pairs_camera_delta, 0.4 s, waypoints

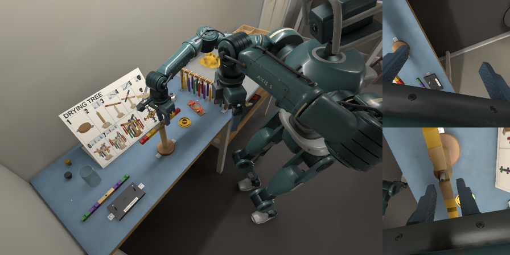R -118 -31 896, 3 64 77, -78 -46 42, 32. L 105 -44 627, 3 65 76, 27 73 -63, 110. Base. Camera 851, -3 -65 -76

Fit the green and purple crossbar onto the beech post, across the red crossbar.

R: position x=+20 y=-62 z=-1 rotation rx=-0.1 ry=+0.2 rz=+0.1 | L: position x=+0 y=+0 z=+0 | base forward=+1 left=+0 turn_left=+0.0
